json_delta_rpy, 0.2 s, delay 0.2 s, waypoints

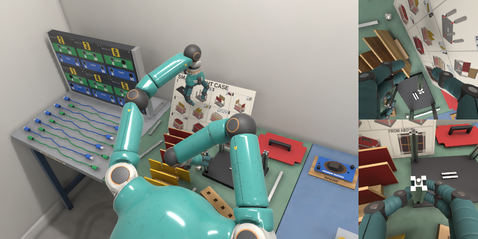R 431 120 115, 72 -11 -69, -10 -99 5, 13, tips 0 -15 145, 12 15 146, -12 15 146. L 629 256 250, 0 0 -100, 88 -47 0, 45, tips 0 32 145, 12 -30 146, -12 -30 146. Base. Camera -337 -371 1124, 60 47 -65, 52 -84 -12

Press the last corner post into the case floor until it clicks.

{"right": {"position": {"x": -0.7, "y": -0.6, "z": -10.6}, "rotation": {"roll": 0.0, "pitch": 0.0, "yaw": 1.5}, "grip": 0.00, "thumb": {"thumb_x": 0.0, "thumb_y": 33.4, "thumb_z": -20.4}, "index": {"index_x": 0.0, "index_y": -27.6, "index_z": -13.5}, "middle": {"middle_x": 0.0, "middle_y": -24.3, "middle_z": -12.3}}, "left": {"position": {"x": 0.0, "y": -0.2, "z": 0.3}, "rotation": {"roll": 0.0, "pitch": 0.0, "yaw": -0.7}, "grip": 0.36, "thumb": {"thumb_x": 0.0, "thumb_y": 0.3, "thumb_z": 0.1}, "index": {"index_x": 0.0, "index_y": -0.2, "index_z": -0.2}, "middle": {"middle_x": 0.0, "middle_y": -0.2, "middle_z": -0.2}}, "base": {"forward": -0.2, "left": 0.4, "turn_left": 0.0}}
